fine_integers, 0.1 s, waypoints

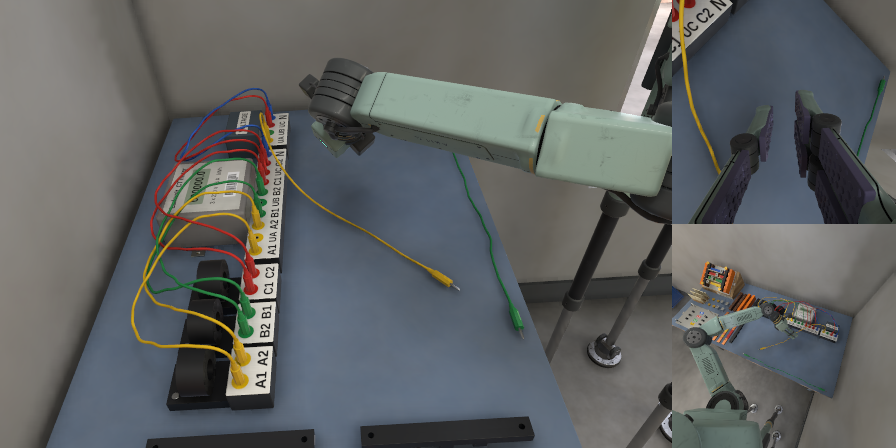R 642 -290 147, -28 -64 -71, -88 -12 45, 18. Base. Camera 924 365 617, -26 -69 -68, -91 41 -6
64158,-28959,14714,19091,-14156,2232,1779,0,0,0

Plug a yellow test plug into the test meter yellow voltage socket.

62119,-21364,14785,19634,-17445,440,1781,9,47,6
